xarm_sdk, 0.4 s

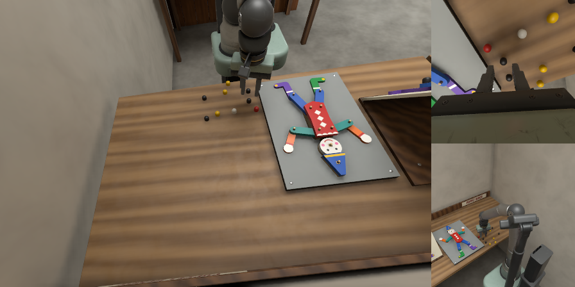R 399 -15 51, -1 0 -100, -34 -94 0, 33. Camera 853 -127 517, -51 -3 -86, 10 99 -9
arm.set_servo_cartesian([398.6, -14.8, 51.5, -179.9, 0.4, -20.1])
arm.set_gripper_position(252)

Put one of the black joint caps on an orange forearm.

arm.set_servo_cartesian([398.3, -15.1, 22.4, -180.0, 0.3, -20.1])
arm.set_gripper_position(247)
